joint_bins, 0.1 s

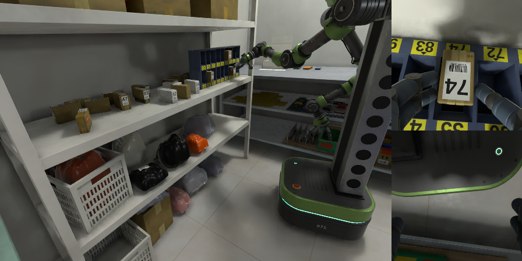R joints -5 -45 100 3 -95 4, 32 -220 445, 0 0 -100, 100 0 0, 126, tips 0 -75 146, 12 74 147, -12 74 147. L joints -54 53 51 -63 -92 -39, 659 -296 905, 78 -21 -59, 26 97 0, 43, tips 0 30 146, 12 -30 147, -12 -30 147. Torso joints 448. Base. Camera 302 1248 1114, 38 -83 -41, -92 -39 -6

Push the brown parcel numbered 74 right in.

128 128 128 128 128 128 255 128 128 128 128 128 128 128 128 128 126 122 139 127 124 124 90 128 128 128 128 128 128 128 128 128 128 128 128 128
